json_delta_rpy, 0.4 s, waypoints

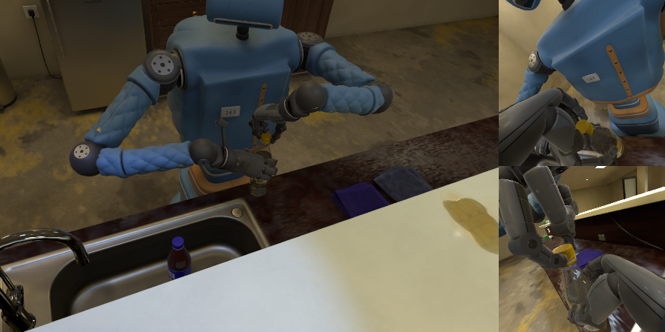R 359 -26 139, -46 66 -59, 82 57 1, 49, tips 17 13 123, 26 78 124, 6 80 125, -15 76 121. L 358 -26 236, 0 0 -100, 87 50 0, 22, tips 16 -27 123, 25 -66 124, 6 -66 124, -14 -43 57. Camera 1040 -462 923, -61 35 -71, 41 91 10

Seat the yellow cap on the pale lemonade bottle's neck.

{"right": {"position": {"x": 0.2, "y": -0.2, "z": 0.0}, "rotation": {"roll": -0.1, "pitch": 0.4, "yaw": 0.0}, "grip": 0.36, "thumb": {"thumb_x": 3.5, "thumb_y": 27.0, "thumb_z": -5.0}, "index": {"index_x": -0.7, "index_y": -15.2, "index_z": -2.6}, "middle": {"middle_x": 0.0, "middle_y": -7.9, "middle_z": -1.4}, "ring": {"ring_x": -1.0, "ring_y": -4.7, "ring_z": -0.7}}, "left": {"position": {"x": 0.2, "y": 1.2, "z": -2.1}, "rotation": {"roll": 0.2, "pitch": -0.1, "yaw": 0.1}, "grip": 0.28, "thumb": {"thumb_x": -0.2, "thumb_y": 2.8, "thumb_z": 0.4}, "index": {"index_x": 0.0, "index_y": -2.4, "index_z": 0.1}, "middle": {"middle_x": 0.0, "middle_y": -2.9, "middle_z": 0.3}, "ring": {"ring_x": 0.1, "ring_y": 0.0, "ring_z": -0.1}}}
